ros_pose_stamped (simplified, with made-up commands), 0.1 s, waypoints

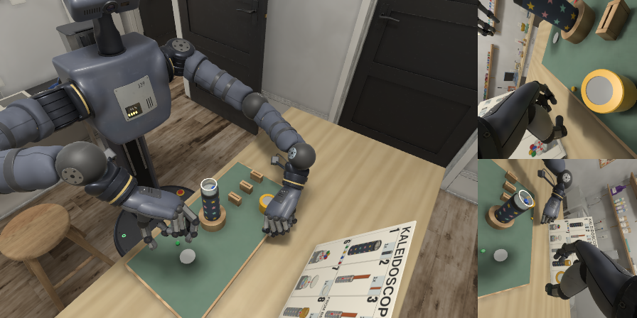R 581 -238 222, 34 -21 -92, 52 85 0, 54, tips 15 12 125, 24 81 125, 7 81 125, -10 40 66, -21 40 59. L 698 28 39, 45 -11 -89, 23 97 0, 14, tips 17 -26 107, 17 -68 108, 6 -44 74, -10 -40 66, -22 -39 60. Camera 869 -360 730, -47 54 -70, 75 66 1
right_pose: {position: {x: 0.5814, y: -0.2375, z: 0.2218}, orientation: {x: 0.265, y: 0.943, z: -0.057, w: 0.196}}
right_gripper: {position: 0.0541}
right_thumb: {thumb_x: 0.0150, thumb_y: 0.0119, thumb_z: 0.1245}
right_index: {index_x: 0.0241, index_y: 0.0808, index_z: 0.1251}
right_middle: {middle_x: 0.0068, middle_y: 0.0811, middle_z: 0.1255}
right_ring: {ring_x: -0.0095, ring_y: 0.0400, ring_z: 0.0662}
right_little: {little_x: -0.0211, little_y: 0.0396, little_z: 0.0592}
left_pose: {position: {x: 0.6985, y: 0.0279, z: 0.0393}, orientation: {x: 0.114, y: 0.965, z: -0.029, w: 0.235}}
left_gripper: {position: 0.0144}
left_thumb: {thumb_x: 0.0172, thumb_y: -0.0262, thumb_z: 0.1068}
left_index: {index_x: 0.0171, index_y: -0.0678, index_z: 0.1081}
left_middle: {middle_x: 0.0063, middle_y: -0.0436, middle_z: 0.0737}
left_ring: {ring_x: -0.0096, ring_y: -0.0401, ring_z: 0.0659}
left_little: {little_x: -0.0216, little_y: -0.0391, little_z: 0.0598}

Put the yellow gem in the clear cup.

right_pose: {position: {x: 0.5811, y: -0.2376, z: 0.2220}, orientation: {x: 0.266, y: 0.943, z: -0.056, w: 0.193}}
right_gripper: {position: 0.0546}
right_thumb: {thumb_x: 0.0150, thumb_y: 0.0120, thumb_z: 0.1245}
right_index: {index_x: 0.0240, index_y: 0.0809, index_z: 0.1251}
right_middle: {middle_x: 0.0069, middle_y: 0.0814, middle_z: 0.1254}
right_ring: {ring_x: -0.0095, ring_y: 0.0399, ring_z: 0.0663}
right_little: {little_x: -0.0209, little_y: 0.0396, little_z: 0.0593}
left_pose: {position: {x: 0.6783, y: 0.0205, z: 0.0461}, orientation: {x: 0.186, y: 0.954, z: -0.045, w: 0.230}}
left_gripper: {position: 0.0151}
left_thumb: {thumb_x: 0.0179, thumb_y: -0.0252, thumb_z: 0.1068}
left_index: {index_x: 0.0168, index_y: -0.0678, index_z: 0.1082}
left_middle: {middle_x: 0.0063, middle_y: -0.0436, middle_z: 0.0734}
left_ring: {ring_x: -0.0096, ring_y: -0.0401, ring_z: 0.0656}
left_little: {little_x: -0.0214, little_y: -0.0390, little_z: 0.0592}
